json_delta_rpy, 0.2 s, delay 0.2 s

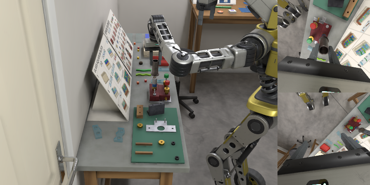R 339 36 363, 0 0 -100, 0 100 0, 110. L 445 318 194, 0 0 -100, 70 71 0, 31. Camera -366 1484 889, 53 -67 -52, -78 -62 1

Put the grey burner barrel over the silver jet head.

{"left": {"position": {"x": -0.8, "y": -0.2, "z": -8.8}, "grip": 0.00}}
